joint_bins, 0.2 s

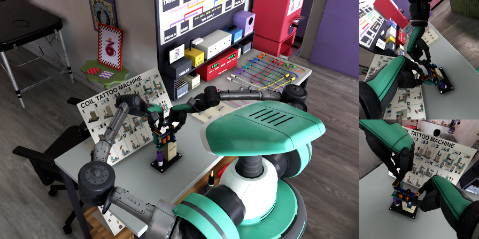R joints 80 75 -69 129 70 -56 67, 464 -151 1061, 3 44 -90, 100 1 4, 3, tips 15 34 124, 16 59 126, 7 44 63, -10 43 56, -22 42 51. L joints 110 24 -93 85 121 -58 -28, 484 -74 1104, 0 -4 -100, -9 99 -4, 0, tips 7 -37 126, 24 -54 126, 7 -44 71, -9 -40 65, -21 -40 57. Torso joints 279. Base. Camera -223 566 1950, 51 -56 -65, -74 -67 0

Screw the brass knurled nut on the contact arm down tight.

128 128 128 128 128 128 128 0 128 128 128 128 128 128 128 128 128 128 128 128 128 128 128 128 128 128 128 128 128 128 0 124 133 128 131 123 129 128 128 128 128 128 128 128 128 128 128 128 128 128
